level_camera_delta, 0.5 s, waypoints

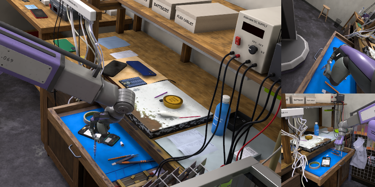R -74 855 1173, -7 98 -17, -54 11 84, 0, tips 18 39 103, 19 56 103, 7 33 70, -8 29 64, -17 31 56. Camera 934, 5 48 88, 99 -10 0

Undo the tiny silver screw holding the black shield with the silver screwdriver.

R520505515500500500500t500508494i501494498m500500500r500499499l501500500
